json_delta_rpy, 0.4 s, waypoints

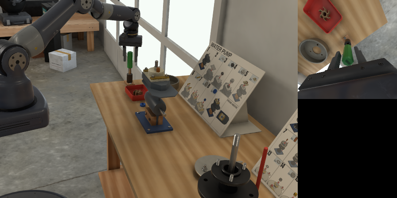R 666 232 135, -1 -1 -100, -83 56 0, 44. Base. Camera -101 -1210 700, 47 77 -43, 86 -51 4

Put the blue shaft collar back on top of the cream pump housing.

{"arm": {"position": {"x": -0.3, "y": 0.2, "z": 49.3}}, "base": {"forward": 0.1, "left": -0.2, "turn_left": 0.0}}
